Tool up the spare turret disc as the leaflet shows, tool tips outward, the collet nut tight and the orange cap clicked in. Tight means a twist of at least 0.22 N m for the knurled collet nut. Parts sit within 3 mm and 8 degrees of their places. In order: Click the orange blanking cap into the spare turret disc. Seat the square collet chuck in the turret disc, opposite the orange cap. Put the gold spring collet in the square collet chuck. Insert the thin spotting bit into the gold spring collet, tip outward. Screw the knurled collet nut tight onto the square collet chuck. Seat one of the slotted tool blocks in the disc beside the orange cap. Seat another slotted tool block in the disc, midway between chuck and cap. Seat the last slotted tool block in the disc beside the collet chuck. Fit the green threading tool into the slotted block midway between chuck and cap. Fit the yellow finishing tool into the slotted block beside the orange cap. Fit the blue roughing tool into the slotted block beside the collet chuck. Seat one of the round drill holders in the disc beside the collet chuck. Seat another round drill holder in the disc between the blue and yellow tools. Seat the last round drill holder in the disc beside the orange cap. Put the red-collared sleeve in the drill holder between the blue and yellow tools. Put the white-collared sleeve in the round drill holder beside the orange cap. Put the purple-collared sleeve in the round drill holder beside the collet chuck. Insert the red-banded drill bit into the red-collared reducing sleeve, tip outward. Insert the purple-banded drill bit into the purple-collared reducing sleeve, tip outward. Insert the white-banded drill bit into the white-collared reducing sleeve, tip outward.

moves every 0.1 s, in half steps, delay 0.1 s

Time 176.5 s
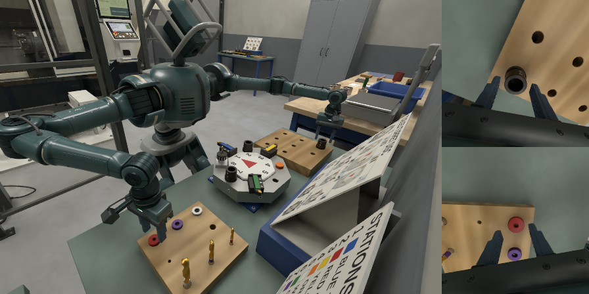C531 R460624334499600499413500550048e388561352 L631617469500600499414501550054e575565519

L500522500
L498512499
L500506500
L500504500
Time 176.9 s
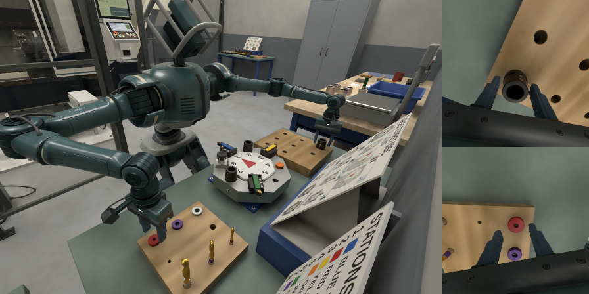C531 R460624334499600499413500550048e388561352 L631621469500600499414501550054e575568519

hold
hold
hold
L500500500500500500460
L500500500500500500460
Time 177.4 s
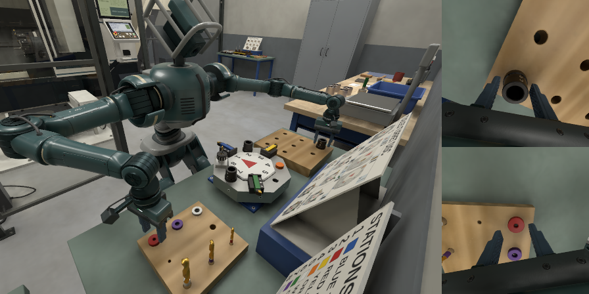C531 R460624334499600499413500550048e388561352 L631622469500600499414501550054e575568519

L500500500500500500460
L500500500499500502460
L500500500500500500490
L500500500500500500490
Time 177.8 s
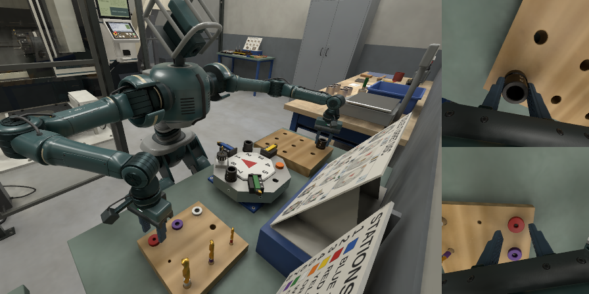C531 R460624334499600499413500550048e388561352 L631622469500600499414500550040e575568519

L500490500500500500490
L500470500
L501446498
L501434498e501468498
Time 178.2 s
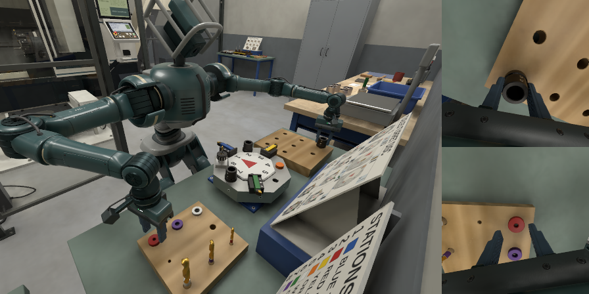C531 R460624334499600499413500550048e388561352 L631618469500600499414500550040e575567519

L490432490500494500500
L473438473500484500500
L450450450500472500500
L429464428500458500500
